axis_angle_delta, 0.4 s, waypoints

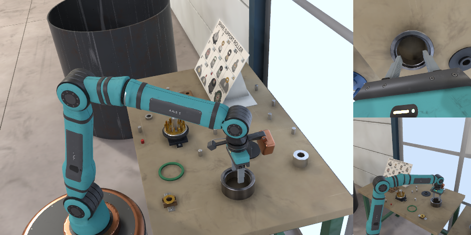R 659 -321 73, 0 0 -100, 0 100 0, 55. Base. Camera 344 -1288 1063, 10 80 -59, 98 -20 -10

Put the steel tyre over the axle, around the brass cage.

position: 0.1 -0.1 -2.4
base: 0.0 0.0 0.0
